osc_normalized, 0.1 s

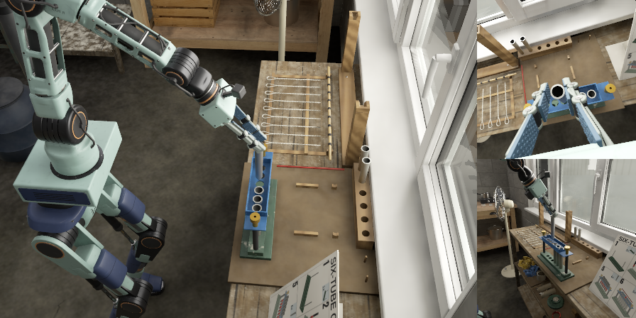R 549 0 1136, 61 1 -80, 1 -100 0, 26. Base. Camera 637 -850 2017, -11 66 -74, 99 12 -4

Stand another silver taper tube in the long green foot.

[0.000, 0.001, -0.005, 0.000, 0.000, 0.000, 0.74, 0.000, 0.000, 0.000]
